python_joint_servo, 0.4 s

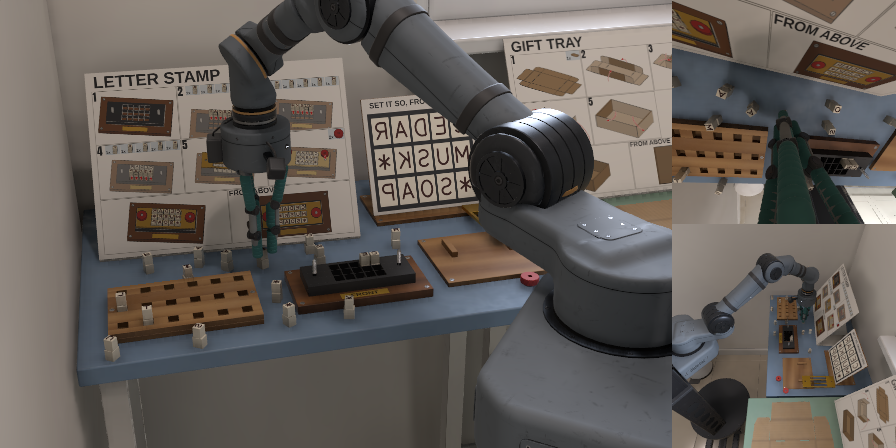R joints 35 -18 53 71 -18 65 -38, 631 -230 40, 0 0 -100, 5 -100 0, 14. Torso joints 697. Base. Camera -56 813 658, 43 -80 -43, -89 -46 -2
arm.servo_j([0.617, -0.315, 0.928, 1.242, -0.311, 1.135, -0.659])
arm.gripper.move(0.014)
torso.move(0.697)
base.move(0.000, 0.000, 0.000)

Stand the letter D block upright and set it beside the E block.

arm.servo_j([0.624, -0.304, 0.782, 1.300, -0.339, 1.240, -0.625])
arm.gripper.move(0.000)
